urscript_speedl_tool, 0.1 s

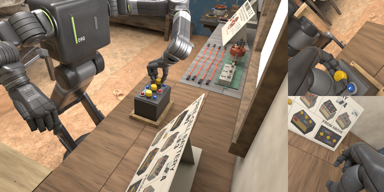R -260 434 421, 0 100 0, 81 0 -59, 20, tips 15 22 124, 15 72 126, 6 44 74, -10 41 66, -21 39 59. L 74 522 809, 0 100 0, 70 0 -71, 16, tips 23 -31 124, 24 -64 126, 6 -61 125, -10 -43 56, -22 -42 51. Base. Camera 671, 1 61 80, 100 -2 0

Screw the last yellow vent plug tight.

speedl(in_tool([0.004, -0.001, -0.002, 0.00, 0.00, 0.00]), a=5) # right
rq_move(201) # right
set_thumb([0.000, 0.000, 0.000]) # right
set_index([0.000, 0.000, 0.000]) # right
set_middle([0.000, 0.000, 0.000]) # right
set_ring([0.000, 0.000, 0.000]) # right
set_little([0.000, 0.000, 0.000]) # right
speedl(in_tool([0.004, -0.001, 0.000, 0.00, 0.00, 0.00]), a=5) # left
rq_move(251) # left
set_thumb([-0.026, -0.005, -0.001]) # left
set_index([0.003, 0.022, -0.007]) # left
set_middle([0.000, 0.000, 0.000]) # left
set_ring([0.000, 0.000, 0.000]) # left
set_little([0.000, 0.000, 0.000]) # left
set_base([0.000, 0.000, 0.00])
